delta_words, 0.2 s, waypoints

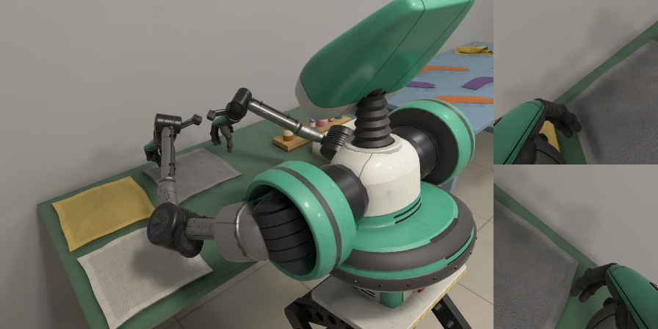R -109 607 1117, 1 100 0, -61 1 79, 60, tips 15 9 124, 24 84 125, 6 84 126, -10 40 66, -21 39 59. L -284 607 982, 1 100 0, 61 -1 -79, 59, tips 15 -10 124, 24 -84 126, 6 -84 125, -10 -40 66, -21 -39 60. Base. Camera 694, -2 53 85, 100 4 0

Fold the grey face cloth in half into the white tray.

R left 24 down 9 away 10 tipaway 0 open 1t500501500i500500500m500500500r500499499l500500500 L left 23 down 9 away 11 tipleft 1 close 1t500499500i500501500m500501500l500500500 B500500500
